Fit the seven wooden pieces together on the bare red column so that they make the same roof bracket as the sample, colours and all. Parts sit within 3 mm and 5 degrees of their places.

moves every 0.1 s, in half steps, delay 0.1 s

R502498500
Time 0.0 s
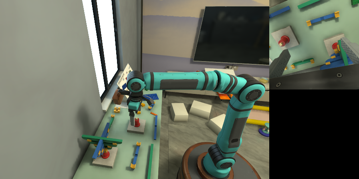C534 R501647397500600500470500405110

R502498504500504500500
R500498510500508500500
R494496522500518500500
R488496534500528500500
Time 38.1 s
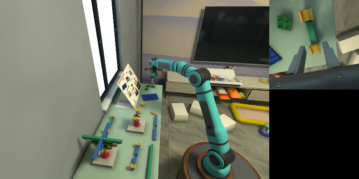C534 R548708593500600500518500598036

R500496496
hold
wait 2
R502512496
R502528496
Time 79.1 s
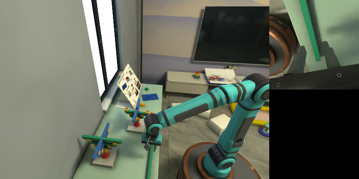C534 R523706382500600500402500519036

hold
R502504500
hold
hold
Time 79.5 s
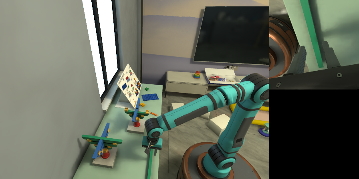C534 R523708380500600500402500519036

hold
R502514502
R502532502
R502548502
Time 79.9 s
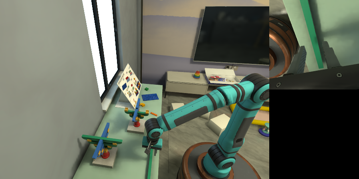C534 R523710380500600500402500519036

R502556502
R502552500
R502542500
R502528500
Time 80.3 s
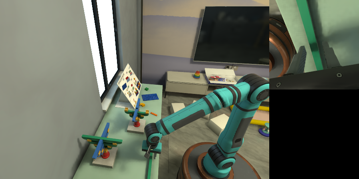C534 R523720381500600500402500519036

R502516502
hold
hold
hold
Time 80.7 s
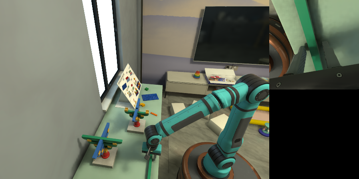C534 R523723381500600500402500519036

R502498500500500500472
hold
hold
hold
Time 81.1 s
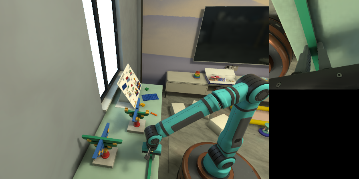C534 R523723381500600500402500519015

R502494500
R502482500
R502462500
R500430502500498500500
R500400506500496500500
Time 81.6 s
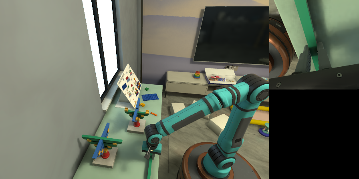C534 R523719381500600500402500519015

R496378518500490500500
R490370530500482500500
R484372546500470500500
R479374558500462500500
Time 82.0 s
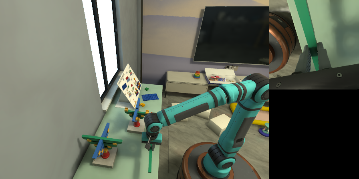C534 R522699384500600500401500512015

R477376566500458500500
R475378568500456500500
R475386570500456500500
R475398572502454500500
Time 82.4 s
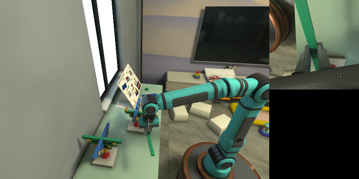C534 R518677395500600500401500486015

R475426572502452500500
R475454574502452500500
R475478574500452500500
R473490574500454500500
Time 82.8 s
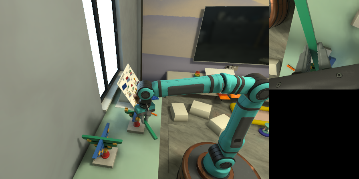C534 R513665408500600500409500458015

R473496574500454500500
R473498574500452502500
R475498574500452502500
R475498574500452502500
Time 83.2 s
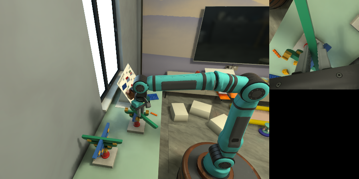C534 R507665423500600499428500430015

R475496574502452500500
R475498574502452500500
R473498574502452500500
R475500574500454500500
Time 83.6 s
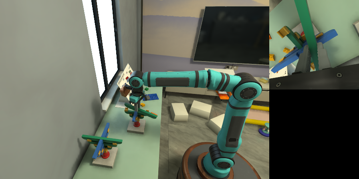C534 R502665436500600500452500412015

R475512570500456500500
R479526564500458500500
R482532550500466500500
R488530534500478502500
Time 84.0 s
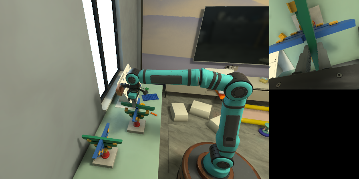C534 R497669447501600500476500403015

R494520518500488502500
R500512508
hold
hold
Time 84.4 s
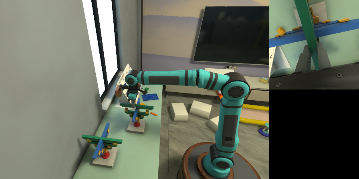C534 R497672450500600500481500402015

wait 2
R502502500
R504506500500502500500
R504510500
R504512500
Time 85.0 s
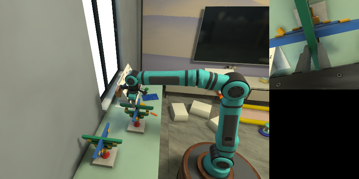C534 R497672450500600500481500402015

R502512500
R502510500
R502510500
R502510500
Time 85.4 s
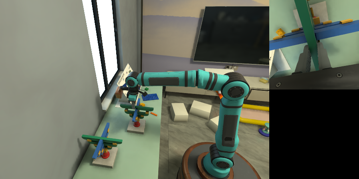C534 R497675450500600500480500402015

R502512498
R502512498
R502512498
R502510500
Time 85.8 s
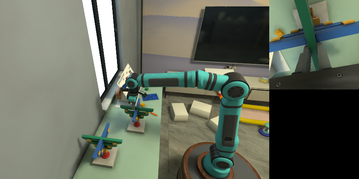C534 R497677450500600500480500402015

R502508500
R502504500
hold
hold
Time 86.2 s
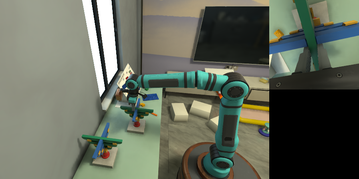C534 R497679450500600500480500402015

hold
R502498500500500500512
hold
hold
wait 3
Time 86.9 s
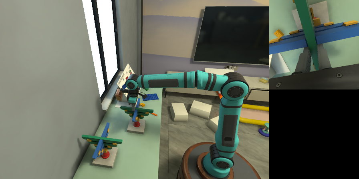C534 R497680450500600500480500402027

hold
R500498498
R500492498
R502480498
R506456500
R510428498
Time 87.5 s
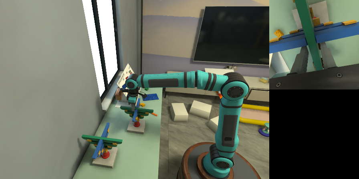C534 R497678450500600500480500402027

R522406496
R542396492
R562396487
R574400483
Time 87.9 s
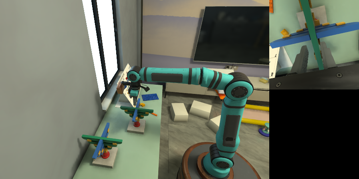C534 R503660449500600500480500402027

R572416483500500500540
R558436487500500500540
R538460494500500500537
R518480496
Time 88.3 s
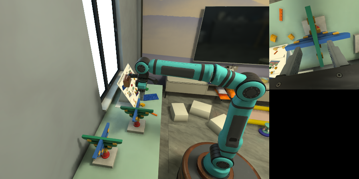C534 R513649447499600500480500402065

hold
hold
hold
hold
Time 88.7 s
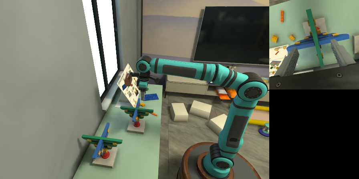C534 R514647446500600500480500402070

hold
hold
hold
hold
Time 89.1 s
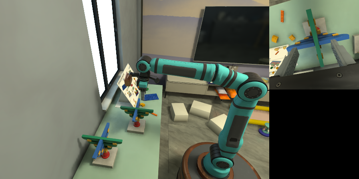C534 R514647446500600500480500402070

hold
hold
hold
hold
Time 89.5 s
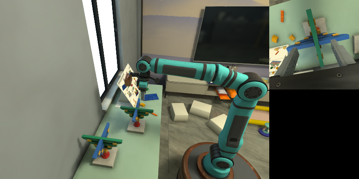C534 R514647446500600500480500402070

done
